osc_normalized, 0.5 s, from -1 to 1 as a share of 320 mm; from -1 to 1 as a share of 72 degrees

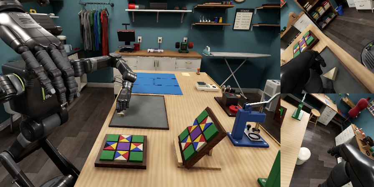R 556 -397 417, 0 0 -100, 100 0 0, 96, tips 15 -12 123, 21 106 124, 4 106 125, -13 107 122, -28 104 102. L 348 228 34, 1 -5 -100, -15 99 -5, 24, tips 17 -20 106, 17 -74 108, 6 -43 74, -10 -40 66, -22 -39 59. Camera 854 -631 540, -38 85 -36, 91 41 2

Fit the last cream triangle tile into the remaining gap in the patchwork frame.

[0.000, 0.000, 0.000, 0.000, 0.000, 0.000, -1.00, 0.000, 0.000, 0.000, 0.000, 0.000, 0.000, 0.000, 0.000, 0.000, 0.000, 0.000, 0.000, 0.000, 0.000, 0.000, 0.005, -0.003, -0.034, 0.000, 0.000, 0.000, 0.50, 0.000, 0.000, 0.000, 0.000, 0.000, 0.000, 0.000, 0.000, 0.000, 0.000, 0.000, 0.000, 0.000, 0.000, 0.000]
